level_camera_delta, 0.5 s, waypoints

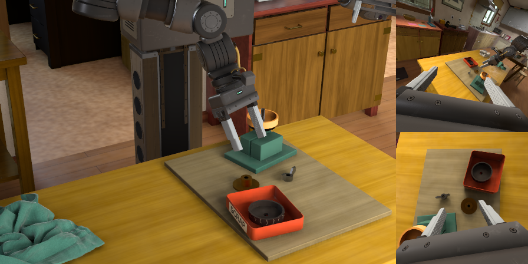R 115 686 1320, 36 87 -32, -67 0 -74, 76. L 457 507 1615, -33 30 -89, -94 -11 32, 110. Base. Camera 812, 0 45 89, 100 0 0

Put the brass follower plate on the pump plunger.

R495563484499505499494 L500500500 B500500500
